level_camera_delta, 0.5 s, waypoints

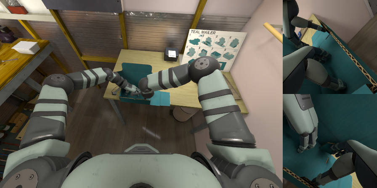R 36 613 387, -2 100 1, 20 0 98, 80, tips 12 -7 104, 18 87 105, 3 84 106, -11 84 102. L -67 649 399, 1 100 1, -100 1 6, 70, tips 13 2 105, 18 -80 105, 3 -81 105, -10 -81 102. Base. Head 0 58. Camera 1523, 0 85 53, 100 0 0

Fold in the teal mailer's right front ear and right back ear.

R500501502500500500501t500494498i500505498m500502500r500502500 L496516499499499503485t498495501i500500500m498502502r500500500 B500500500
